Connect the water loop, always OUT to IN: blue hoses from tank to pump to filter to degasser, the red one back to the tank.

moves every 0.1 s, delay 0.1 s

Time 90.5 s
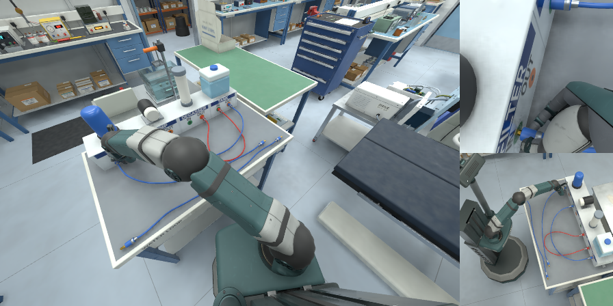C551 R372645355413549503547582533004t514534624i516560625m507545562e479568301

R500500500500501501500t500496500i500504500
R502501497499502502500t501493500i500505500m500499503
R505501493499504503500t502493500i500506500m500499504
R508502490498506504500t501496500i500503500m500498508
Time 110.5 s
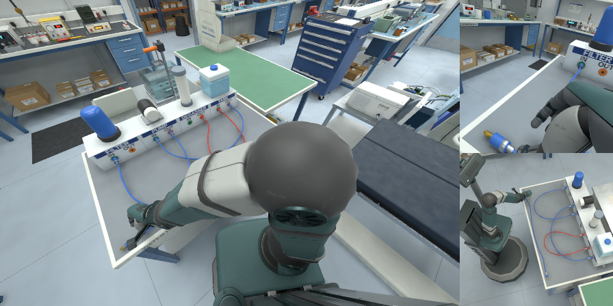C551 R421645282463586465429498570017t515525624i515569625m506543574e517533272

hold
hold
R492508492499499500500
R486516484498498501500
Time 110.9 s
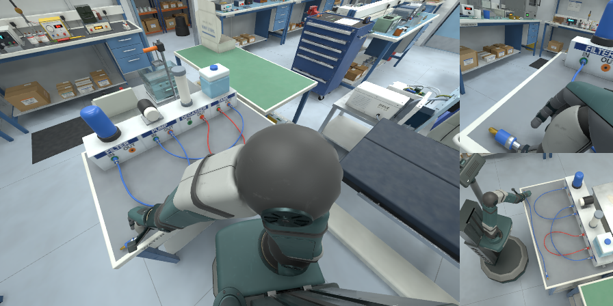C551 R421647281463585464429498570017t515525624i515569625m506543574e516534272

R485517484498498501500
R489513488499498500500t500505500i500495500
R495508493499499500500
R498503497t500505500i500495500
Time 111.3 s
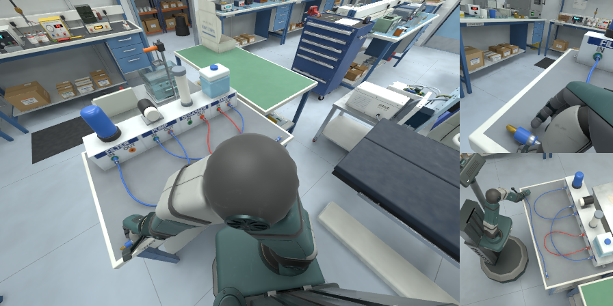C551 R416653275464584461427500568016t515525624i515569625m506543574e507537272

Rt499504500i500495500
R500501500t499504500i500495500
Rt499504500i500495500
Rt499505500i500494500
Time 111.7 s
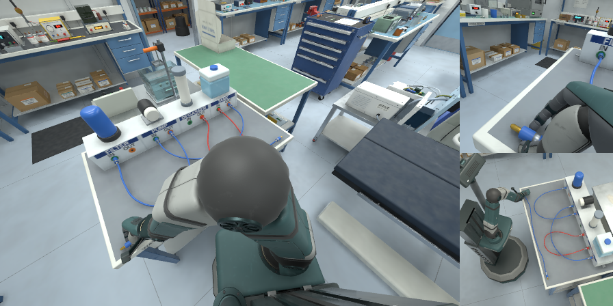C551 R415654274463584460426500568008t516530625i515562626m506543574e506538272

Rt500508498i501492498
Rt502521492i504480491m500500497
Rt503533484i506469483
Rt504536482i507467482m500500497
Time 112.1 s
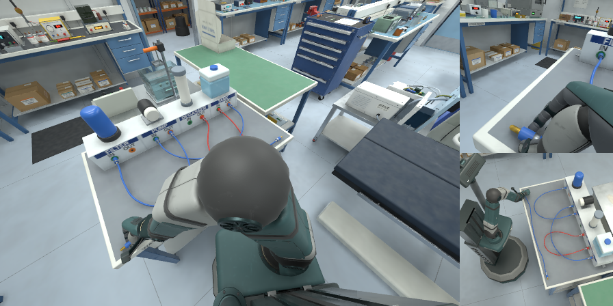C551 R415654274463584460426500568005t516532625i516559626m506544573e506538272

Rt504536482i506467482m500500497
R500501501t503530487i505472487m500500497
Rt501522492i504479492m500500497
Rt501518493i503483493m500500497
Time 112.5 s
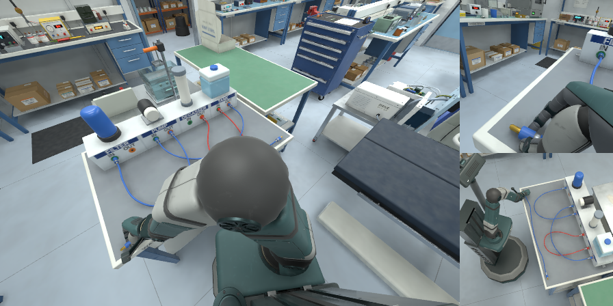C551 R415654274463584460426500568003t516533624i516559625m506544570e505538272

R500502500t501522492i503478491m500500497
Rt502525490i501475488m500500497
Rt503529488i504471486m500500497
Rt503532485i503468483
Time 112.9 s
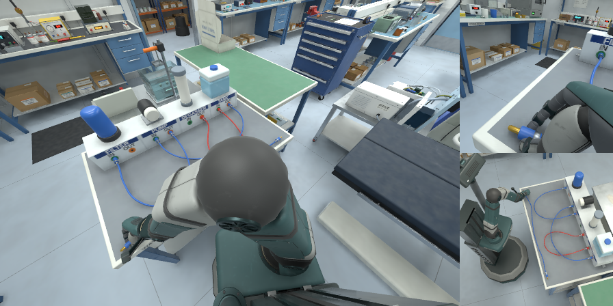C551 R415654274463584460427500568004t516533624i518560626m506544566e505538272

Rt504535483i506466481m500501498
R500500501
R499487504498503500500
R498471508495506499500t504534484i506467483
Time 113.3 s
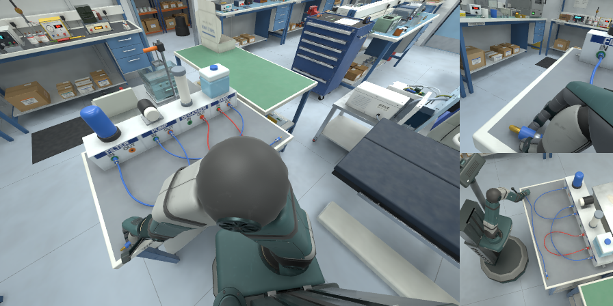C551 R415654274463584460426500568004t516534624i516559625m506545563e505538272

R497465516490513498500t503527489i505474488m500501499
R494469524485519497500t502520493i503481492m500501498
R492477528483523497500t502517495i503484494
R492484529482524497500t502520493i503481492m500499500
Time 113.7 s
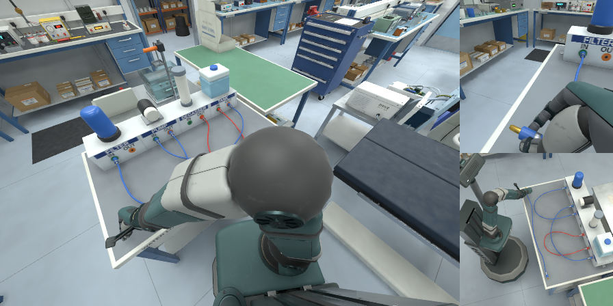C551 R413641280458579455440513579005t516533624i516560625m506546562e515534272

R493489529483524498500t503524491i504477490
R493492530483524498500t504528488i505474488
R493494533484525498500t504531486i505470485m500500501
R493496535484525498500t505533484i503467482
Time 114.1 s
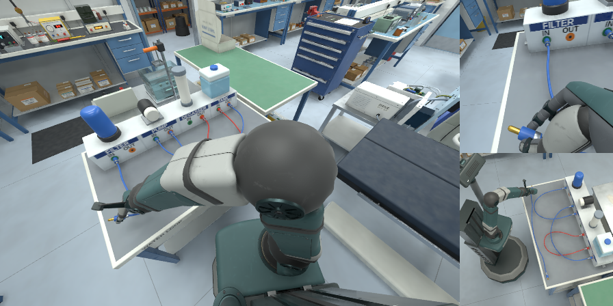C551 R409635292444568453472537588004t515533624i519559626m506545562e515534274

R493497538485525498500t507535483i506466481
R493498542485526499500i506466481
R492500547486527499500
R491502551487526499500
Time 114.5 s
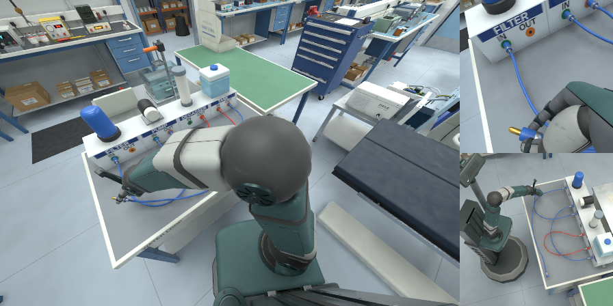C551 R405633308429559463506558581004t514534624i516559625m506545563e511536278

R490504554488526499500
R490505556489525499500
R490507557490524500500
R491510557491523500500
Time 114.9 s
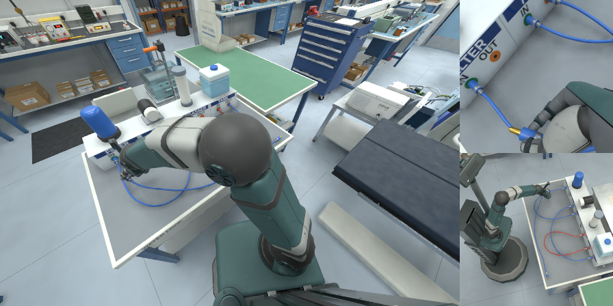C551 R400635331419555482535572561004t514534624i516559625m506545563e503541286

R492516553493519500500
R492521547495514500500
R490519538498508500500
R488514529
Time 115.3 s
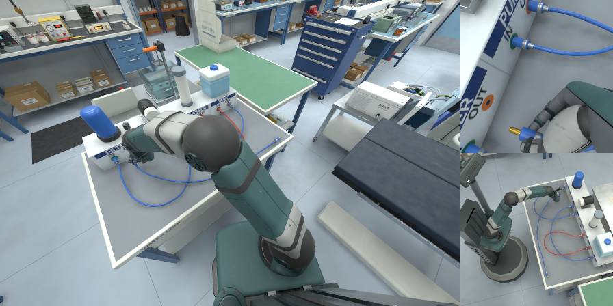C551 R396641354416554499550577540003t514534624i516559625m506545563e493551297

R492507518t508533484i507468483
Rt507527489i505474488m500501499
R501499501500500500500t506520493i503481493
Rt505516494i503484494
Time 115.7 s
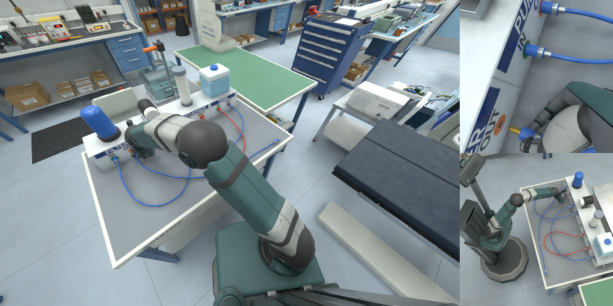C551 R393645362416555501551577539004t515534624i516560625m506545562e489557302

hold
Rt503516495
hold
hold
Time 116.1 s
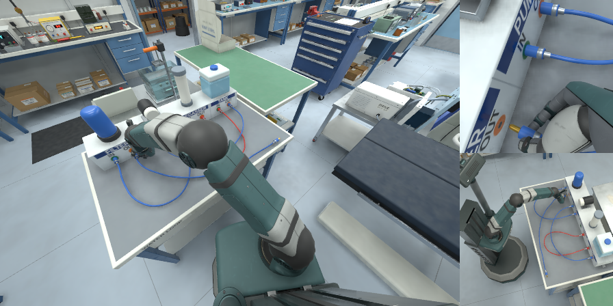C551 R393645362416555501551577539005t518533624i516560626m506546562e489557302

R498499502503497502500
R497499504505495503500
R497499505504496502500
R497500505
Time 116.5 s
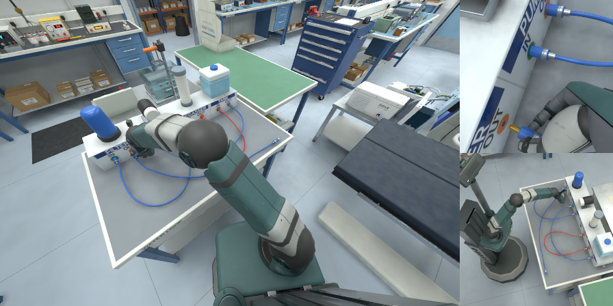C551 R392645363415553500548576544005t518533624i516560625m506546562e489557302

R497500505
R497500505
R497500505
R497500504
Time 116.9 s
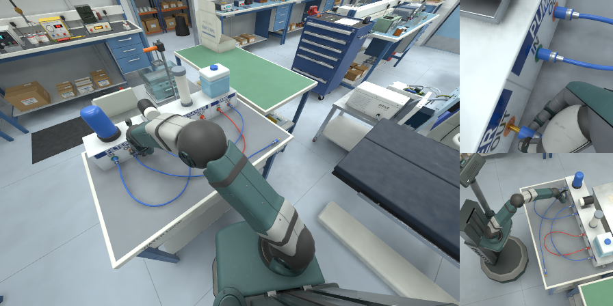C551 R390645365415553500547576545005t518533624i516560625m506546562e489559303

R498499503
hold
Rt502520493i503479492m500499501
R499499501500500500500t503524491i504476490
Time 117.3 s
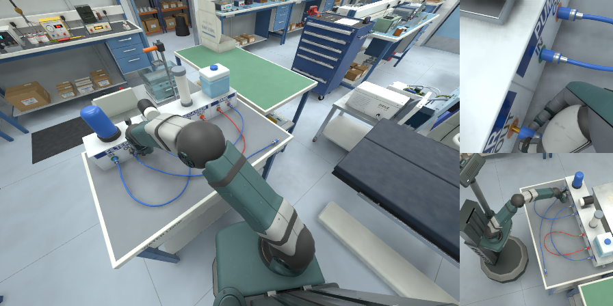C551 R390645366415553500547576545005t517533624i516560625m506546562e488560304

Rt503527489i505473488
Rt505532486i507468484
R498500502500501501500t505534483i508465481
R497500504500502502500
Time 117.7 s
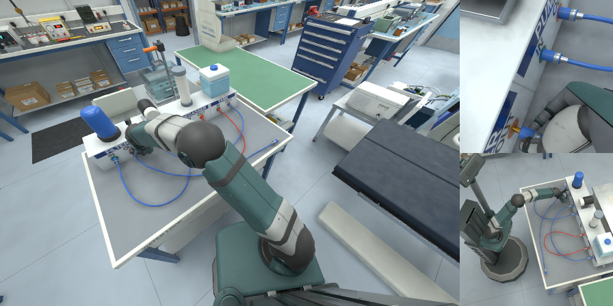C551 R389645366415553500547576545003t517534624i515560625m506545562e488560304

R495500506500502502500
R494499507
R496499505
hold
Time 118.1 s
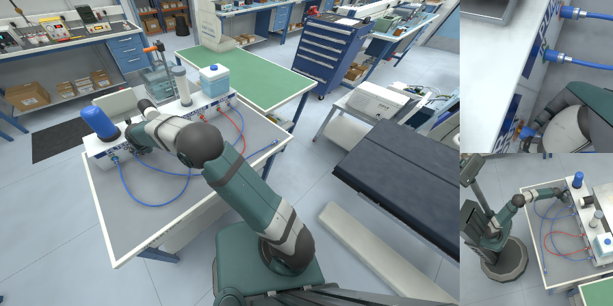C551 R388645368414552501547577544003t516535624i515560626m506545562e487561305

hold
R499499502t502518494i503481493
R499500501t500501500i500499500
R499500501t500498500i500502500
R500500500t501496500i500504500
R502501497499503501500t501493499i500506499m500500502
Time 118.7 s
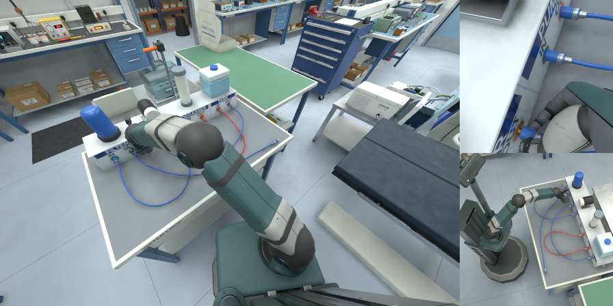C551 R388645367414551502547577544006t515533624i515563626m506545563e487561305

R506501493498506503500t500492500i500506499m500497504
R508501490496509505500t499495500i500503499m500500505
R509502488495511506500t499500500i500499500m500499510
R508502490494512506500t500509499i501492499m500501507
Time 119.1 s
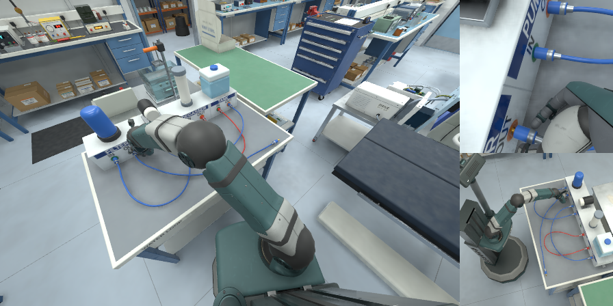C551 R390645365412548507546580538015t516526624i515568625m506543566e489558303

R505501493495511505500t500504500i500497500m500500506
R503501496496507503500t500503501i500497501
Rt499501501i499498501
R500500500t500502500i500497500
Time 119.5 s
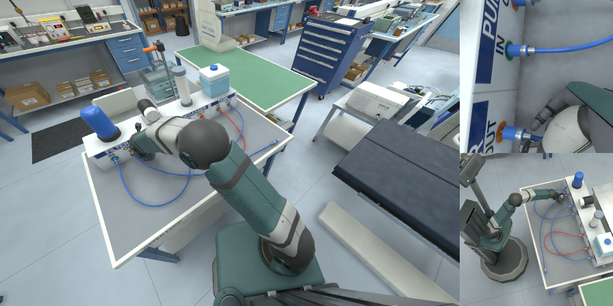C551 R392646362411542517545586525008t516531624i516564625m507543574e490556301

R500500500500500500500t500505500i501494500
R500500500t500505500i501494500
hold
Rt500505500i501494500
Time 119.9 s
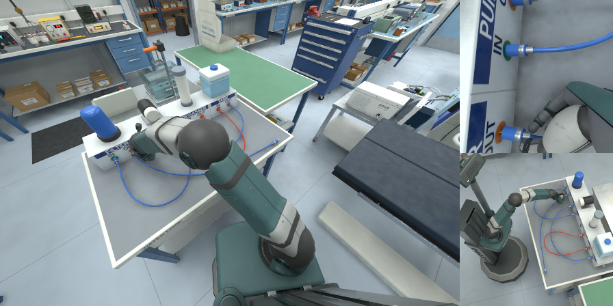C551 R392646362411542517545586525002t515534624i516559626m507543574e490556301

Rt501506498i501493498
Rt502516494i503483493m500500497
Rt503528488i505471486
Rt503530487i505470485m500500497
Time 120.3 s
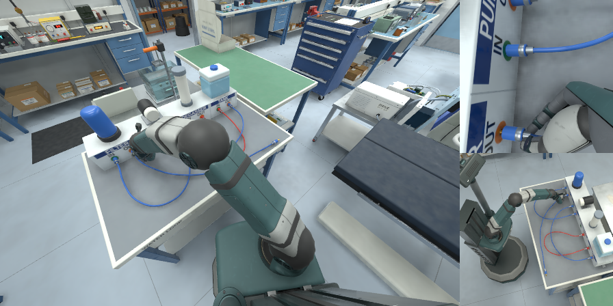C551 R392646362411542517545586525000t515536625i516557626m507544574e490556301

Rm500500497
Rm500500497
R500500501t503528487m500500497
R498499502m500500497
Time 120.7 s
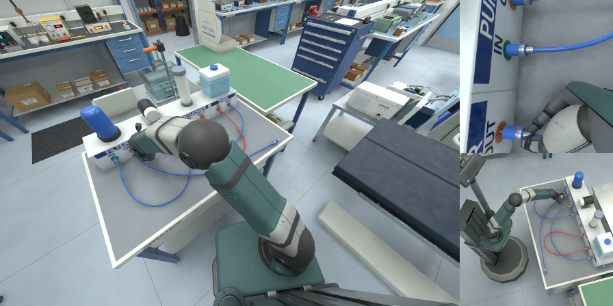C551 R392646362411542517545586525000t515538624i516556626m507544570e490556301

R497498503
R494498506m500500497
R492497508
R490497509m500500497
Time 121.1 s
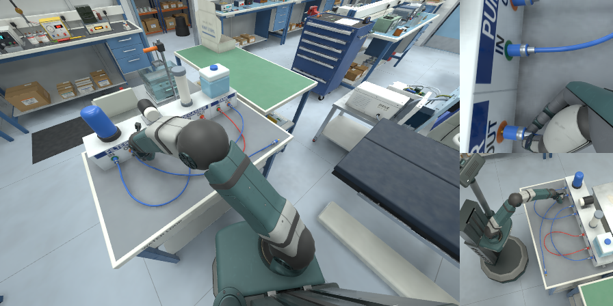C551 R392645363411542517545586524000t514539624i516557626m507544567e489556302

R490496510
R491497509
R492496509m500501498
hold
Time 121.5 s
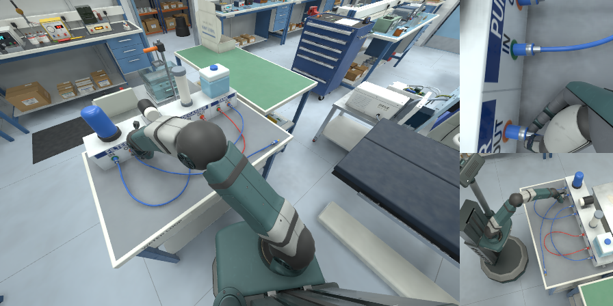C551 R390645365412543517546585524000t512540623i516558626m507544564e488558303

hold
R496499504t506523490i506472487m500500501
R499500501t505511496i503483493m500500504
R501500500t503493500i500503498m500499509
